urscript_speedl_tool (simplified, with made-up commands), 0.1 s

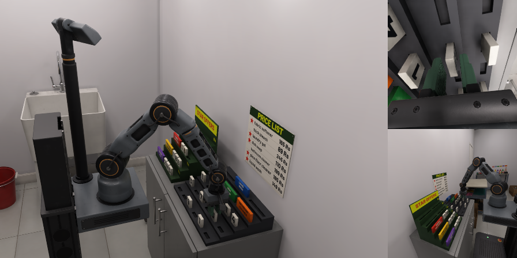R 125 901 1128, -1 100 1, -93 0 -36, 25. Base. Camera 978, 2 42 91, 100 -4 0

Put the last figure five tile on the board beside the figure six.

speedl(in_tool([0.001, 0.000, 0.019, 0.00, 0.00, 0.00]), a=5)
rq_move(187)
set_base([0.000, 0.000, 0.00])
